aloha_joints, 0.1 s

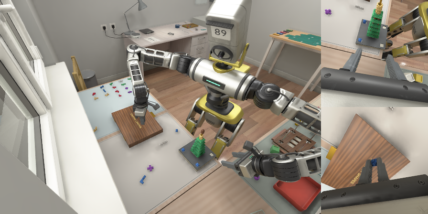R joints 107 57 -116 119 -87 76 -67, 382 -232 103, 1 0 -100, 80 60 1, 13. L joints 59 87 -65 120 -51 72 -77, 306 233 157, -14 -69 -71, -98 20 0, 60. Torso joints 343. Base. Camera 763 273 759, -54 -52 -66, -69 72 0
[1.030, 1.513, -1.126, 2.100, -0.888, 1.255, -1.340, 0.54, 1.871, 1.000, -2.016, 2.079, -1.526, 1.323, -1.176, 0.12, 0.343, 0.000, 0.000, 0.000]

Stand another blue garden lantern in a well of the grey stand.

[1.030, 1.513, -1.126, 2.101, -0.888, 1.254, -1.340, 0.54, 1.873, 0.919, -1.975, 2.203, -1.522, 1.331, -1.112, 0.07, 0.343, 0.000, 0.000, 0.000]
